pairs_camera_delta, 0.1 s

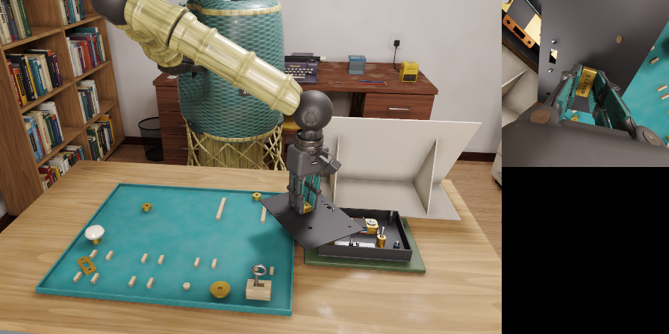R 125 81 970, -2 87 49, -89 21 -41, 24. Base. Camera 641, 0 -88 -48

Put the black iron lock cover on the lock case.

position x=+19 y=-1 z=-5 rotation rx=-0.2 ry=-7.7 rz=-4.6 grip=-24 | base forward=+0 left=+0 turn_left=+0.0
